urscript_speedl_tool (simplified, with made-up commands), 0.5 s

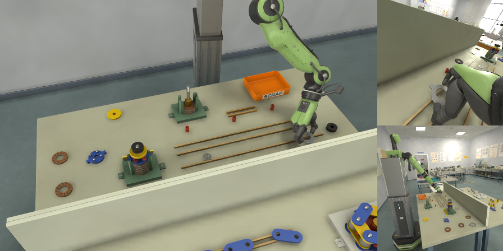R 404 913 809, 22 95 -24, -73 0 -68, 31, tips 15 15 110, 16 78 108, 7 44 65, -10 41 57. Base. Camera 1749, -1 72 69, 100 1 0

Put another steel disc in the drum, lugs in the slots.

speedl(in_tool([0.034, 0.004, -0.021, 0.23, -0.06, -0.67]), a=5)
rq_move(212)
set_thumb([0.000, 0.000, 0.000])
set_index([0.000, 0.000, 0.000])
set_middle([0.000, 0.002, -0.003])
set_ring([0.000, 0.000, 0.000])
set_base([0.000, 0.000, 0.000])
